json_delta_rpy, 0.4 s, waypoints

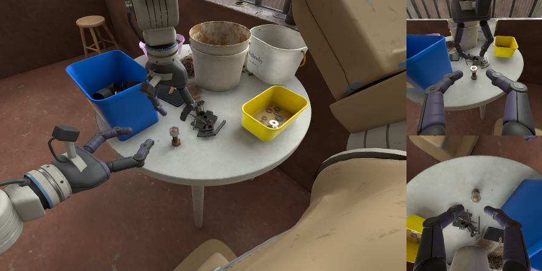R 427 -224 123, 0 0 -100, 88 48 -1, 38, tips 0 -28 146, 0 27 147. L 391 -109 148, 29 -91 -30, -95 -30 0, 44, tips 0 31 146, 0 -30 147. Camera 108 -51 449, 49 -43 -76, -65 -76 0

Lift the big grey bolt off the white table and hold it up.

{"right": {"position": {"x": 1.5, "y": 0.8, "z": -7.8}, "rotation": {"roll": -0.1, "pitch": -0.1, "yaw": -5.1}, "grip": 0.31, "thumb": {"thumb_x": 0.0, "thumb_y": -0.2, "thumb_z": 0.1}, "index": {"index_x": 0.0, "index_y": 0.4, "index_z": 0.1}}, "left": {"position": {"x": 0.0, "y": -0.1, "z": -0.8}, "index": {"index_x": 0.0, "index_y": -0.3, "index_z": 0.1}}}
